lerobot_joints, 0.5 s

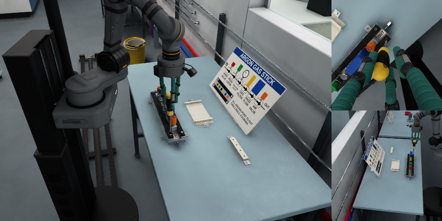R joints -49 76 4 124 -16 61 125, 396 3 219, 1 0 -100, 21 -98 0, 37. Torso joints 788. Base. Camera 384 -911 846, -1 81 -59, 100 1 0
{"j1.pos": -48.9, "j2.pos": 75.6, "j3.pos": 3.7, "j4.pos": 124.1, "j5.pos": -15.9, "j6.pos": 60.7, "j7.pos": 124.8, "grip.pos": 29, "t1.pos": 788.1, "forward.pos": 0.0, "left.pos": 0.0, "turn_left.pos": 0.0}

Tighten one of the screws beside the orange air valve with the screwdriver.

{"j1.pos": -46.2, "j2.pos": 72.0, "j3.pos": 1.7, "j4.pos": 125.0, "j5.pos": -16.1, "j6.pos": 61.9, "j7.pos": 93.8, "grip.pos": 22, "t1.pos": 788.1, "forward.pos": 0.0, "left.pos": 0.1, "turn_left.pos": 0.0}
